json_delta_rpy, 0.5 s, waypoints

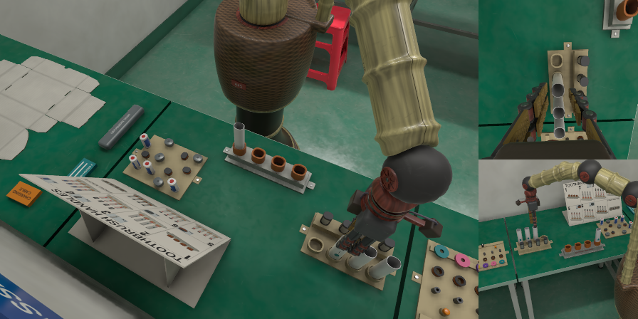R 600 525 164, -1 -1 -100, -100 -6 2, 39. Base. Camera 895 424 787, -47 -29 -84, -50 86 -2

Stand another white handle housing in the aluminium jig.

{"arm": {"position": {"x": 0.4, "y": -1.7, "z": -42.3}, "rotation": {"roll": 0.4, "pitch": -0.7, "yaw": -0.5}}, "base": {"forward": 0.1, "left": 0.2, "turn_left": 0.0}}
